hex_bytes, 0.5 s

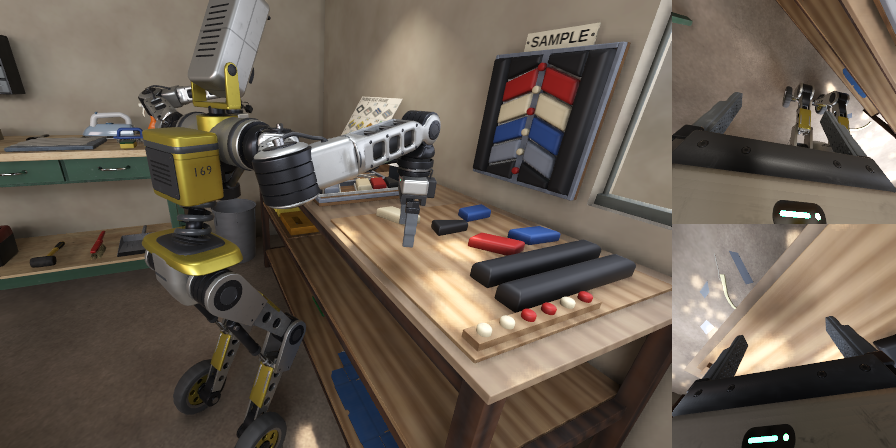R 160 266 615, 0 100 0, 13 0 99, 110. L -380 206 1253, 0 100 0, 79 0 -61, 110. Base. Camera 364, 1 39 92, 100 -3 0

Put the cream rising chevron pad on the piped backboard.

80580380380080080000D8008008008008008000007FB8008BA
